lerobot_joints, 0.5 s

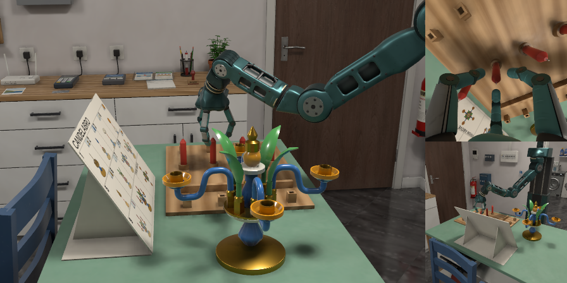R joints 26 45 72 -21 -82 -151, 578 -287 108, 0 0 -100, -52 86 0, 47, tips 0 -32 152, 28 16 152, -28 16 152. Torso joints 716. Base. Camera 675 1095 571, -7 -94 -32, -100 7 -1
{"j1.pos": 26.1, "j2.pos": 44.6, "j3.pos": 72.1, "j4.pos": -20.8, "j5.pos": -82.0, "j6.pos": -150.7, "grip.pos": 32, "thumb_x.pos": 0.0, "thumb_y.pos": -31.9, "thumb_z.pos": 152.0, "index_x.pos": 28.1, "index_y.pos": 16.2, "index_z.pos": 152.1, "middle_x.pos": -27.6, "middle_y.pos": 15.9, "middle_z.pos": 152.4, "t1.pos": 716.4, "forward.pos": 0.0, "left.pos": 0.0, "turn_left.pos": 0.0}

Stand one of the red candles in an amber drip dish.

{"j1.pos": 26.1, "j2.pos": 43.4, "j3.pos": 70.0, "j4.pos": -21.0, "j5.pos": -78.9, "j6.pos": -149.6, "grip.pos": 18, "thumb_x.pos": 0.0, "thumb_y.pos": -29.4, "thumb_z.pos": 152.4, "index_x.pos": 23.7, "index_y.pos": 13.7, "index_z.pos": 152.2, "middle_x.pos": -23.2, "middle_y.pos": 13.4, "middle_z.pos": 152.4, "t1.pos": 716.4, "forward.pos": 0.0, "left.pos": 0.0, "turn_left.pos": 0.0}
